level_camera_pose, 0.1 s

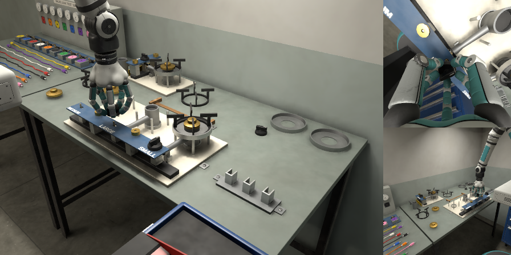R -232 465 885, 0 100 0, 74 0 -67, 35, tips 0 -26 146, 24 -8 146, 15 21 146, -15 21 146, -24 -8 146. Base. Camera 589, 0 51 86, 100 0 0
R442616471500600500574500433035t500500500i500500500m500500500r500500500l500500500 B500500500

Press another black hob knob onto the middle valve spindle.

R442621471500600500574500433020t500504499i496502498m497496498r504496498l505502498
